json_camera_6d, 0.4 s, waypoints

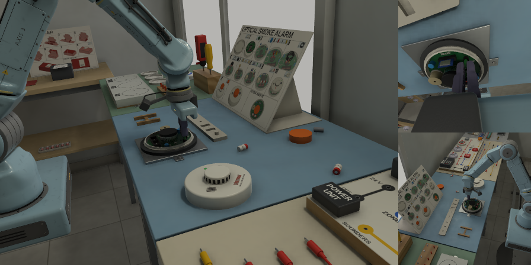R -42 -6 900, 9 92 38, 33 33 -88, 4. Base. Camera 384, -9 -92 -38
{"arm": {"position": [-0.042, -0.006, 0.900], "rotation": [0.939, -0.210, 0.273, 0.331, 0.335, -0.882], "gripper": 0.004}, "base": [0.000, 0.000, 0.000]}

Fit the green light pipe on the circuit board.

{"arm": {"position": [-0.041, 0.001, 0.903], "rotation": [0.939, -0.210, 0.273, 0.332, 0.334, -0.882], "gripper": 0.001}, "base": [0.000, 0.000, 0.000]}
